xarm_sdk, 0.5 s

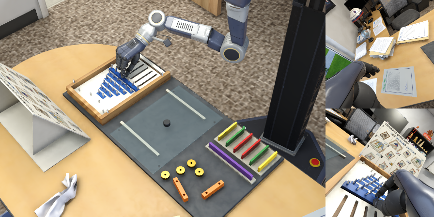R 346 -524 53, 42 -8 -91, 88 -23 42, 0, tips 15 38 124, 16 54 126, 6 45 65, -10 42 57, -22 41 52. L 371 334 413, 0 0 -100, -100 0 0, 96, tips 15 12 123, 21 -106 124, 4 -106 125, -13 -107 122, -28 -104 102. Base. Camera 1179 297 1189, -52 -40 -76, -58 82 -4
right.set_servo_cartesian([345.5, -524.3, 53.3, 155.0, -1.4, 76.0])
right.set_gripper_position(0)
right.move_thumb(15.1, 38.0, 124.3)
right.move_index(16.1, 54.2, 126.1)
right.move_middle(6.5, 44.8, 64.7)
right.move_ring(-10.4, 42.0, 57.3)
right.move_little(-21.7, 40.9, 52.2)
left.set_servo_cartesian([370.6, 334.1, 413.2, 179.8, -0.1, -90.0])
left.set_gripper_position(850)
left.move_thumb(15.0, 12.0, 123.1)
left.move_index(21.1, -105.6, 124.2)
left.move_middle(4.0, -106.2, 125.3)
left.move_ring(-12.5, -106.9, 121.5)
left.move_little(-28.1, -104.4, 102.2)
base.move(0.0, 0.0, 0.0)

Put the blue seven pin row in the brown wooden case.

right.set_servo_cartesian([343.8, -523.7, 52.8, 163.9, -1.7, 75.8])
right.move_thumb(16.7, 46.2, 121.7)
right.move_index(17.0, 45.9, 123.3)
right.move_middle(6.5, 44.9, 64.8)
right.move_ring(-10.6, 42.2, 57.1)
right.move_little(-21.2, 40.7, 52.5)
left.set_servo_cartesian([370.7, 334.0, 413.2, 179.8, -0.2, -90.0])
base.move(-0.2, 0.0, 0.0)
